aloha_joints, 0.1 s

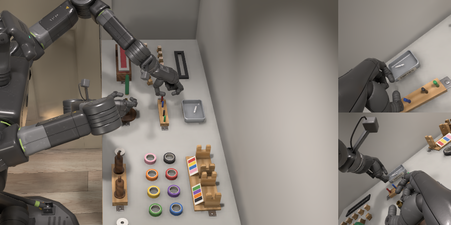R joints 117 -6 -120 120 -163 90 28, 450 159 87, 50 83 -26, 85 -52 0, 15, tips 17 26 107, 17 68 107, 6 44 74, -10 40 66, -21 39 59. L joints 126 40 -118 101 69 -57 71, 602 177 72, 7 -1 -100, -100 -2 -7, 10, tips 18 -29 106, 18 -65 108, 7 -44 74, -10 -40 66, -22 -39 59. Torso joints 189. Base. Camera 407 -1275 1343, 10 73 -68, 99 -8 6
[2.200, 0.695, -2.065, 1.762, 1.211, -0.988, 1.245, 0.11, 0.018, -0.029, 0.106, 0.018, -0.065, 0.108, 0.007, -0.044, 0.074, -0.010, -0.040, 0.066, -0.022, -0.039, 0.059, 2.041, -0.098, -2.095, 2.092, -2.854, 1.578, 0.490, 0.16, 0.017, 0.026, 0.107, 0.017, 0.068, 0.107, 0.006, 0.044, 0.074, -0.010, 0.040, 0.066, -0.021, 0.039, 0.059, 0.189, 0.000, 0.000, 0.000]

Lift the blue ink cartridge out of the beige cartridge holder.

[2.178, 0.719, -2.079, 1.830, 1.140, -1.001, 1.305, 0.10, 0.018, -0.029, 0.106, 0.018, -0.065, 0.108, 0.007, -0.044, 0.074, -0.010, -0.040, 0.066, -0.021, -0.039, 0.059, 2.041, -0.097, -2.095, 2.092, -2.853, 1.576, 0.490, 0.16, 0.017, 0.025, 0.107, 0.017, 0.069, 0.107, 0.006, 0.044, 0.074, -0.010, 0.040, 0.066, -0.021, 0.039, 0.059, 0.189, 0.000, 0.000, 0.000]
